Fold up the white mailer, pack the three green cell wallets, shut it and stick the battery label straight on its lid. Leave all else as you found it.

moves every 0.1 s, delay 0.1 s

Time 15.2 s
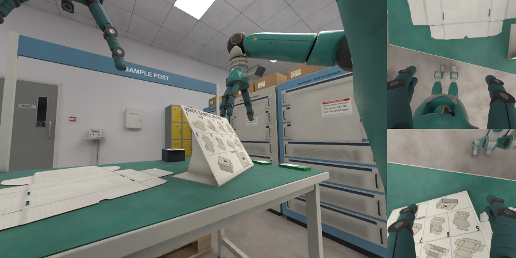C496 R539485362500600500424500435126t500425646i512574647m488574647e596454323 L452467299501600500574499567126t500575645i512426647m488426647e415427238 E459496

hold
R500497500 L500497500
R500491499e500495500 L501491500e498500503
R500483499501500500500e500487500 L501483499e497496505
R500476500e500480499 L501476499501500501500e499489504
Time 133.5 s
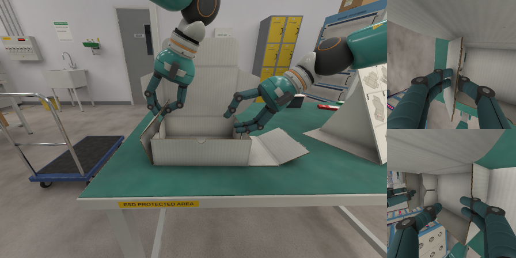C525 R529540336426566512567574509034t500473646i512524647m488526647e613476272 L478530338457589516590542506000t500509645i512496645m488494647e444457290 E500526

hold
L503504502
Ri500521502 L507504502500499500500i500513494
Rm500517501 L511505501500499501500
Rm500517500 L511505502
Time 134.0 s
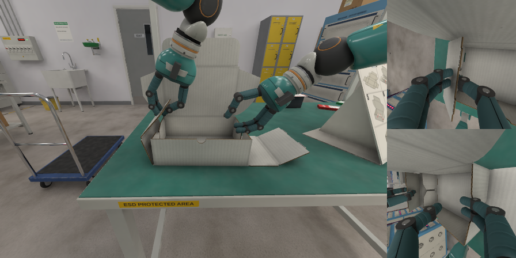C525 R529540336426566512567574509034t500473646i512524647m488526647e613476272 L480530338456589516590543507000t500509645i512496645m488493647e447457290 E500526

Ri500522501 L505505502
R501517497 L490503502500500494500
L475502502500501489500
Ri500522502 L465504502499502485500
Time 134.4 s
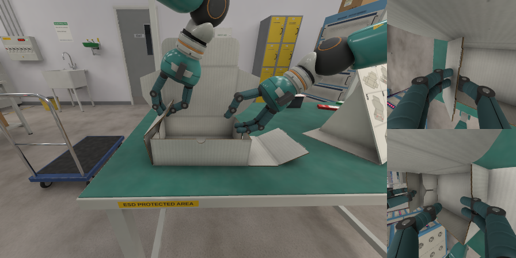C525 R529540336426566512567574509035t500473646i512525646m488526646e612476272 L478530338459590516591540507000t500509645i512496645m488493646e440456290 E500526

Rm500516502 L462506502499503483500
L463509502500502484500
L469511502500502486500
L482508502500501491500
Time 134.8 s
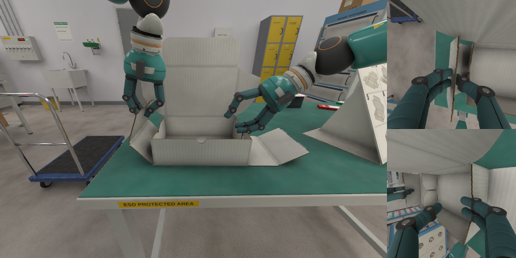C525 R529540336426566512567574509035t500473646i512525646m488527646e613476271 L463533338481597517598519503000t500509645i512495646m488494646e415457285 E500526

L494504502
Rm500515503
Rm500514503
L500502502499500500500t500481490i500511495m500518492
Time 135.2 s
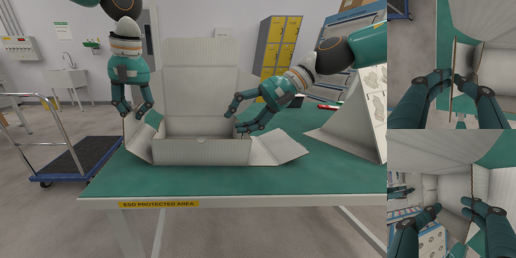C525 R529540336426566512567574509035t500473646i512525646m488527647e613476272 L460534338486597518599514502000t500509645i512495646m488495646e412457284 E500526

Ri500522503 L498503502499500498500t500493497i500504498m500506497
Rm500514502 L496504502499501496500t500501500i500499500m500499500
L495504501499501493500t500502500i500498500m500498500
L496503501500502489500t500503500i500497500m500497500
